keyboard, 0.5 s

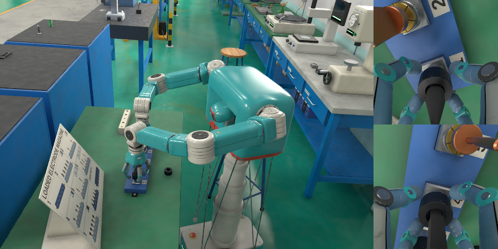R -153 875 1263, 1 100 -1, 86 -1 -50, 45, tips 0 -30 123, 30 0 123, 0 29 123, -29 0 123. L -154 874 1037, -1 100 0, 92 1 39, 46, tips 0 30 123, 30 0 123, 0 -30 122, -29 0 123. Base. Camera 936, 3 51 86, 100 -7 0

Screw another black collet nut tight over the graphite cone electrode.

R> k1 q60 L> r1 i1 q60 middle 0 -1 1
